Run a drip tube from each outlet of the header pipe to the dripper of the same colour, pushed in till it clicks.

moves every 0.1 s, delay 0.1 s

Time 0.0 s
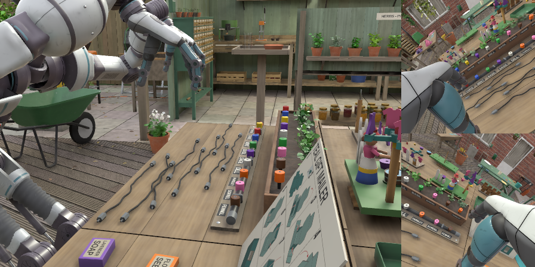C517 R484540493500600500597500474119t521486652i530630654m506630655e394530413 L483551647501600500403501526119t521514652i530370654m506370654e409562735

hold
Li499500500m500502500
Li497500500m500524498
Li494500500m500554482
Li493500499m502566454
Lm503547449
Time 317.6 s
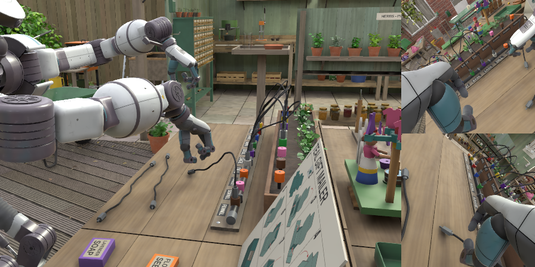C517 R501612543514598487566500575010t524537633i526579635m509554593e419553431 L485568629500600500407500537009t524463633i526420635m508446593e379541715

hold
hold
R500500501
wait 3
R497504504500502500500
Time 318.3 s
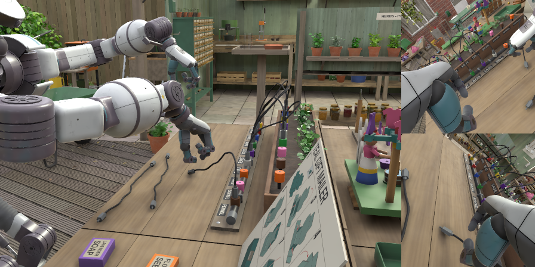C517 R501612544514598487566500575010t524537633i526579635m509554593e419553431 L485568629500600500407500537009t524463633i526420635m508446593e380541715

R494509508501504500500
R491516512501506500500
R490521514501508501500
R491522512501507501500e504512509
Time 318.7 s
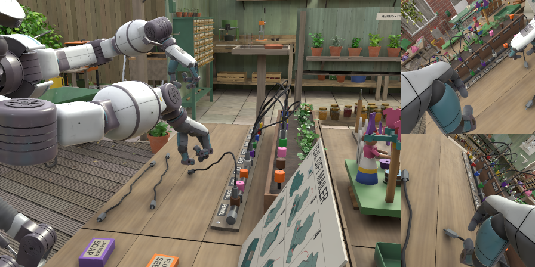C517 R498617547513598487571500570010t524537633i526579635m509554593e420557434 L485568629500600500407500537009t524463633i526420635m508446593e380541715

R494520507500504500500
R497515503
R498511501
hold
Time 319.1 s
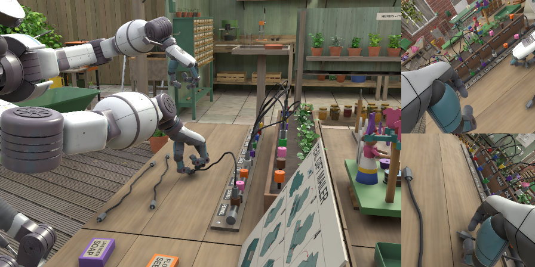C517 R496625550512598487575500566010t524537633i526579635m509554593e421561435 L485568629500600500407500537009t524463633i526420635m508446593e379541715

hold
Ri500499500
Rt500504500i500495500
hold
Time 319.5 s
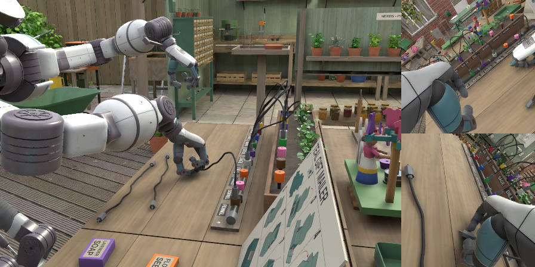C517 R496625550512598487575500566009t524537633i526579635m509554593e421561435 L485568629500600500407500537009t524463633i526420635m508446593e379541715

Rt500504500i501495500
Rt500503500i501495500
Rt500499500i500498500
Rt501508495i501491495m500500498
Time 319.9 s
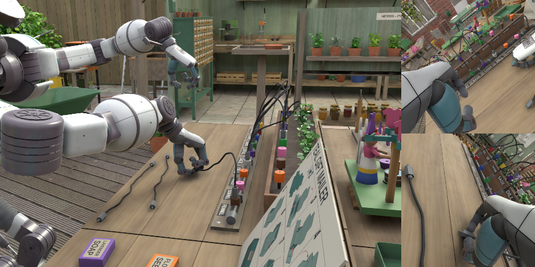C517 R496625550512598487575500566003t524541634i527573636m509554593e421561435 L485568629500600500407500537009t524463633i526420635m508446593e379541715

Rt503520489i504482488m500499496
Rt504527484i505476483
R500498500i505477484m500500496
R500494500t504526486i506474483m500500496
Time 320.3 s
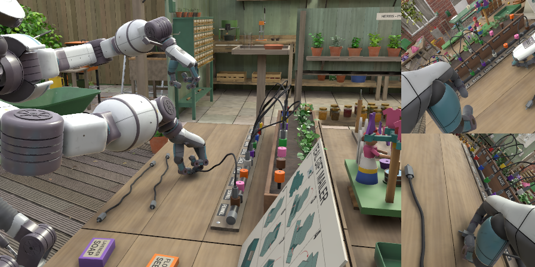C517 R496625550512598487575500566000t525544631i528572635m509554589e421561435 L485568629500600500407500537009t524463633i526420635m508446593e379541715

R500489500m500500496
R500485500m500500496
R500484500i506474481m500500496
R501485500e501489499
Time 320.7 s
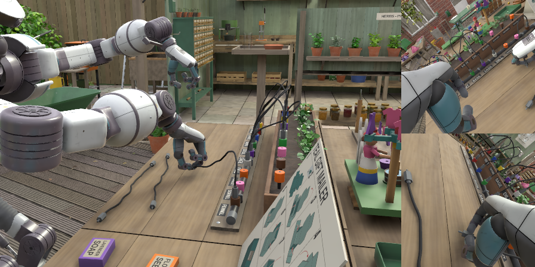C517 R496620550512598487575500566000t525544632i527571636m509554584e421559435 L485568629500600500407500537009t524463633i526420635m508446593e379541715

R501489500i506474480m500500496
R500492500
hold
Rm500502499
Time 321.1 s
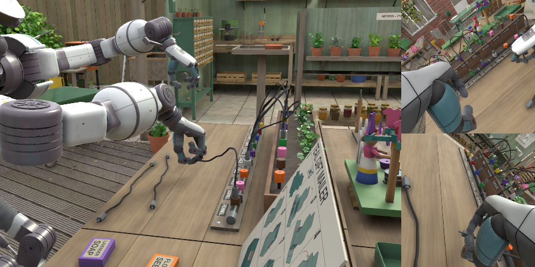C517 R496616550512598487575500566000t525545632i527571636m509554580e421556435 L485568629500600500407500537009t524463633i526420635m508446593e379541715

hold
hold
R501493497
R502485493
R503473488497500497500
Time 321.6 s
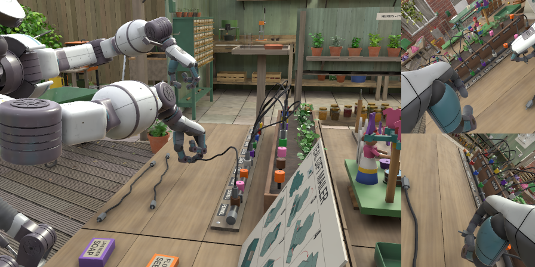C517 R496614549512598487575500566000t525545632i527571636m509556579e421555435 L485568629500600500407500537009t524463633i526420635m508446593e379541715

R503466483493499494500e497473493
R504462481488497490500e498466495
R505463482485496487500e499467498
R506466483483496485500e498470498
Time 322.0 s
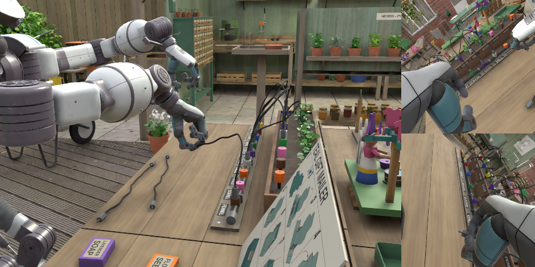C517 R498599541524594476573500569000t525545632i527571636m509556579e420545432 L485568629500600500407500537009t524463633i526420635m508446593e379541715

R507469483482496484500
R508473482483496484500
R510476481483495484500 L500500500
R514480480483495483500e496485497
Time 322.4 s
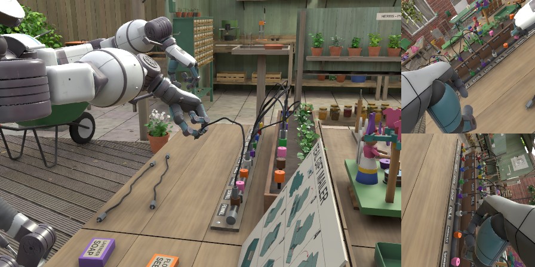C517 R503585532549574455567500574000t525545632i527571636m509556579e418532430 L485568629500600500407500537009t524463633i526420635m508446593e379541715

R518485480484496482500e496490496
R522491479484496482500e497495497
R527495478484496483500t503525486i506473479e497502495
R531499477485496483500e498507496
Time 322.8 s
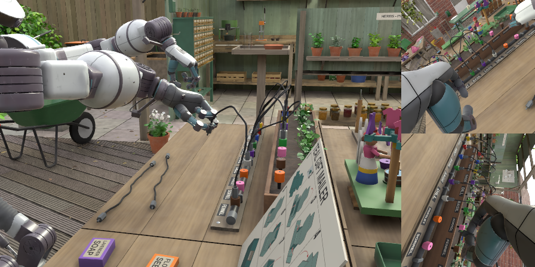C517 R514578523569547445563500578000t525545632i527571636m509556579e417530429 L485568629500600500407500537009t524463633i526420635m508446593e379541715

R535501477486496483500e499510497
R540502477489496486500e500512498
R544503476492497490500e501510500
R547503476496498494500e503508503
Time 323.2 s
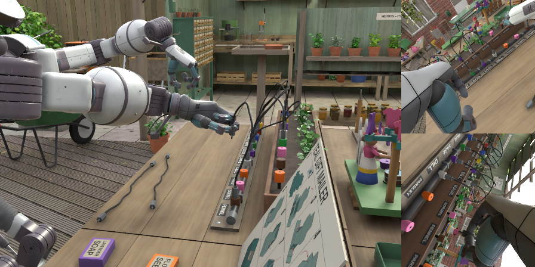C517 R531578513579523442559501581000t525545632i527571636m509556579e417534428 L485568629500600500407500537009t524463633i526420635m508446593e379541715

R549503477e505506506
R547507477e506508507
R544509479e507509509
R535513483e507511509
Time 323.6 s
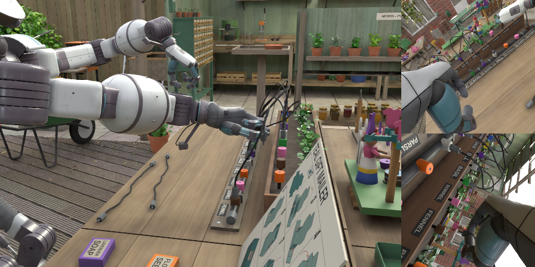C517 R549579505579520443559500581000t525545632i527571636m509556579e419536430 L485568629500600500407500537009t524463633i526420635m508446593e380541715

R525514488e506511508
R514514494
R507510497
R503506499500500500500
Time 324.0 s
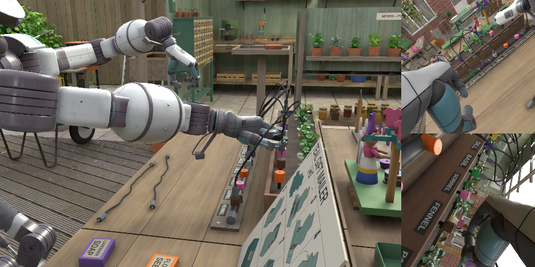C517 R559585501580520443558500581000t525545632i527571636m509556579e421541434 L485568629500600500407500537009t524463633i526420635m508446593e379541715

hold
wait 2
R500501501
R501503501
R501504501
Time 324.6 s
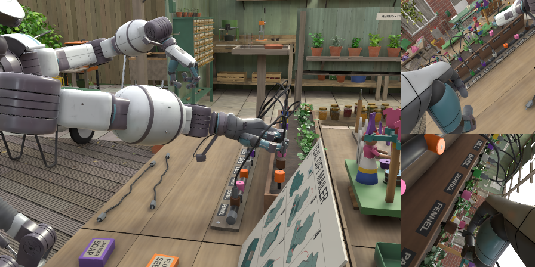C517 R559586501579520443558500581000t525545632i527571636m509556579e422542435 L485568629500600500407500537009t524463633i526420635m508446593e379541715

R501504500
R500503500
R499502501
R496502501t503524487i506473478
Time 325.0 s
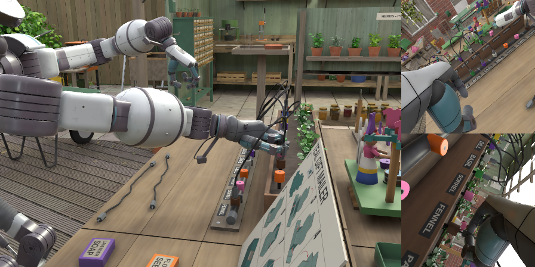C517 R560587501579520443558500581000t525545632i527571636m509556579e422543435 L485568629500600500407500537009t524463633i526420635m508446593e379541715

R494502501
R494503500
R495502500
hold
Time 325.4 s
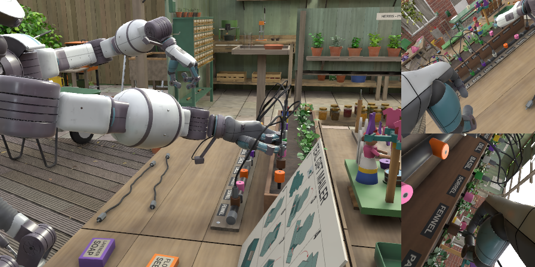C517 R558588501580520443558500581000t525545632i527572636m509556579e421543433 L485568629500600500407500537009t524463633i526420635m508446593e379541715

R499503500
R501503500
R502504500
R502505500
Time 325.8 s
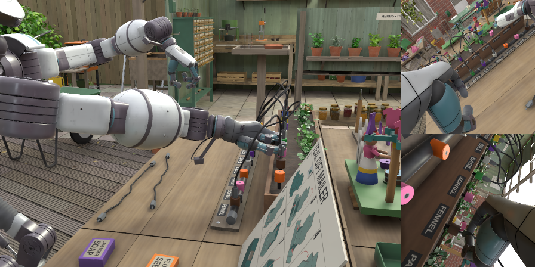C517 R558588501580520443558500581000t525545633i527571636m509556579e421544434 L485568629500600500407500537009t524463633i526420635m508446593e379541715

R501506500
R501507499
R501507499
hold
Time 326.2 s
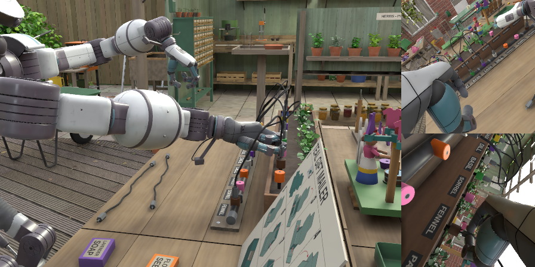C517 R558588501580520443558500581000t524545633i527571636m509556579e421544434 L485568629500600500407500537009t524463633i526420635m508446593e379541715

hold
R501508500
R501509500
Rt504524487i506472477
hold
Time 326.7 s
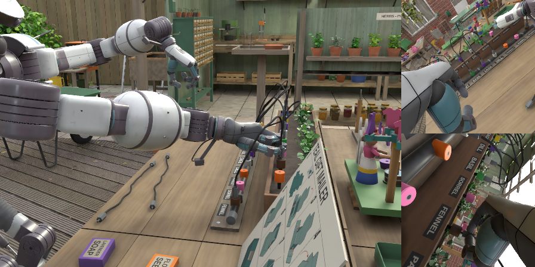C517 R558589501580520443558500581000t524545633i527571636m509556579e421545434 L485568629500600500407500537009t524463633i526420635m508446593e379541715

hold
R500507499
Rt504522488i505475480
R500505499t502510495i502487492e501498501
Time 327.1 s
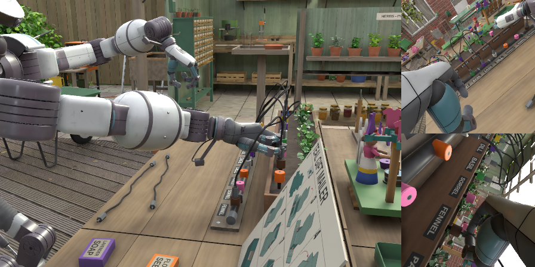C517 R558589501580520443558500581000t524545633i527571636m509556579e421545434 L485568629500600500407500537009t524463633i526420635m508446593e379541715

R500504500t500499500i500499500
R500502500i500501500
R500499499
R500493498t500499500i500502500
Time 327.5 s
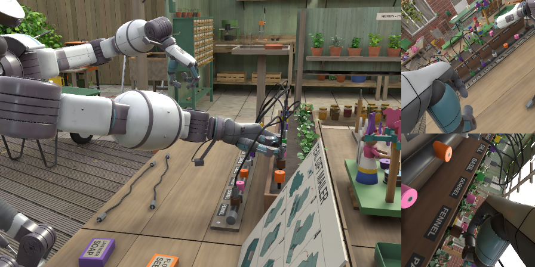C517 R558590502580520443558500581000t523543633i527572636m509556579e421544434 L485568630500600500407500537009t524463633i526420635m508446593e379541715

R500487499t500498500i500502500
R501485498t501495500i500506500m500499502
R503488497t501497500i500504499m500499507
R503493497i499503499m500498509
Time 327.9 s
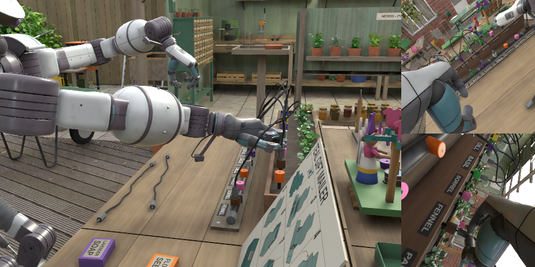C517 R558585501580520443558500581004t523541633i527575636m509556579e421541433 L485568629500600500407500537009t524463633i526420635m508446593e379541715

Rm500499509
Ri499500500m500500506
Rt500501500m500501505
Rt500505500i500496500
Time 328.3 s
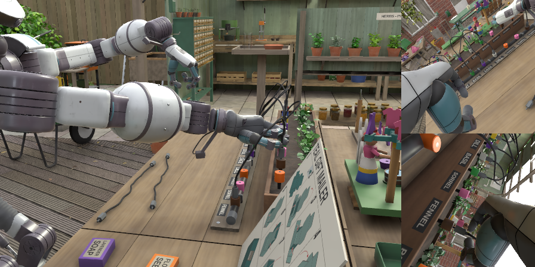C517 R559583500579520443558500581006t524539633i526578635m509554591e421540433 L485568629500600500407500537009t524463633i526420635m508446593e379541715

Ri501495500
Ri501495500
Rt500502500i501495500
Rt500502500i500495500
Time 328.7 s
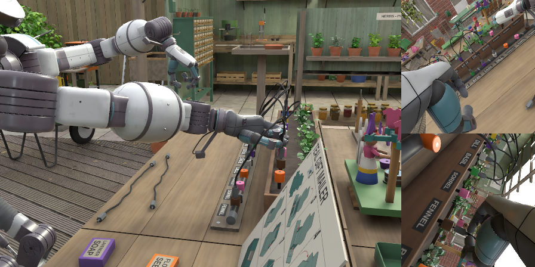C517 R559583500580520443558500581000t524544633i527573635m509555593e421540433 L485568629500600500407500537009t524463633i526420635m508446593e379541715

Rt500503500i500495500
Rt500503500i500495500
Rt500504500i501495499
Rt500504500i501494499
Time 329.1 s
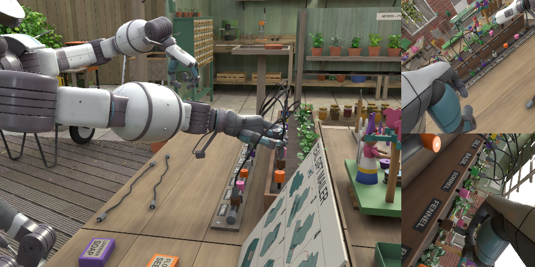C517 R559583500580520443558500581000t524546633i527568636m509555593e421540433 L485568629500600500407500537009t524463633i526420635m508446593e379541715

Rt500501499i500498499
Rt502513493i503487492m500500497
Rt504524485i505477483m500499496
Rt505529481i507473479m500499496
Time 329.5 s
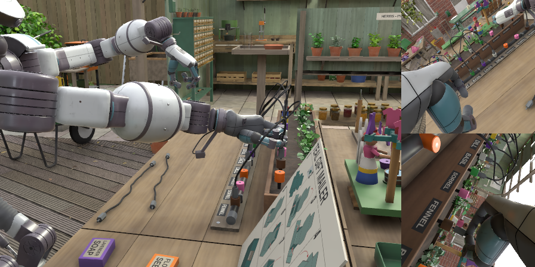C517 R559583500580520443558500581000t524547633i528566636m509555592e421540433 L485568629500600500407500537009t524463633i526420635m508446593e379541715

Rm500500496
R500503500i506475481m500500496
R500506500m500500496
R501509500m500500496
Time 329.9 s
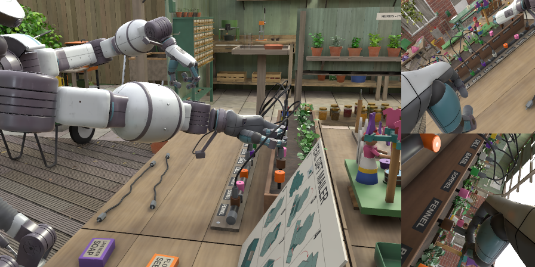C517 R559583500579520443558500581000t525550632i528564634m509554587e421540433 L485568629500600500407500537009t524463633i526420635m508446593e379541715

R501512500m500500496e501505501
R501515499m500500496e501505501
R502517499m500500497
R503518498m500501497
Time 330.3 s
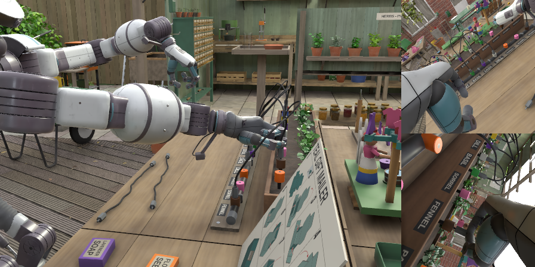C517 R559584500580520443558499581000t525550632i528564634m509554581e421541434 L484568630500600500407500537009t524463633i526420635m508446593e379541715

R502519498
R502519498m500501499
hold
hold
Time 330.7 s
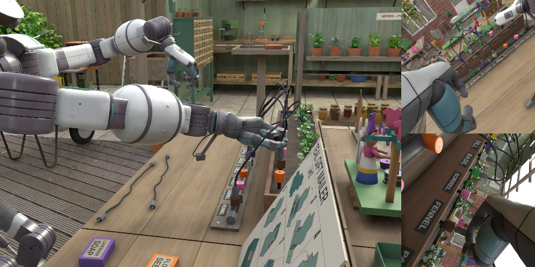C517 R559584500580520443558499581000t525550632i528564634m509555579e421542434 L484568630500600500407500537009t524463633i526420635m508446593e379541715

hold
hold
R500507499t504525483i506476482
R499500500t502515490i503486490m500499504
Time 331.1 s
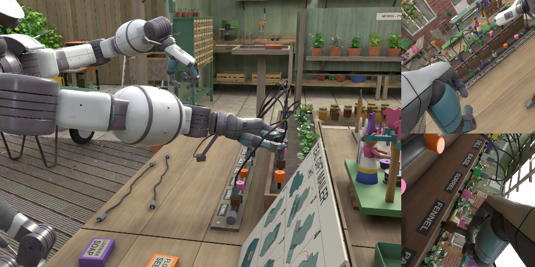C517 R559585500580520443558499581000t525550632i528564634m509555579e421542434 L484568630500600500407500537009t524463633i526420635m508446593e380541715

R499500500t500498498i500504498m500498509
R498500501t499488501i498514501m499500508
R493499505t499486502i498516502m499500508
R485498510t500487502i498512501m500501506e498497497 L500500499
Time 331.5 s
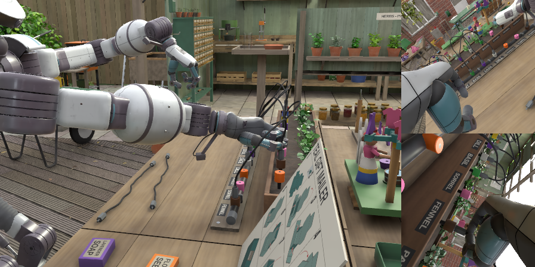C517 R559585501579521443558500581000t524543632i527574635m509554587e421541433 L485568629500600500407500537009t524463633i526420635m508446593e380541715

R471495518t500496500i499504500m500499504e496491495 L499501492
R458491525i500499500m500500502e493490491 L497502482499499500500
R449488527t500502500e493491491 L494503465
R444490523e492492490 L493504451498498501500
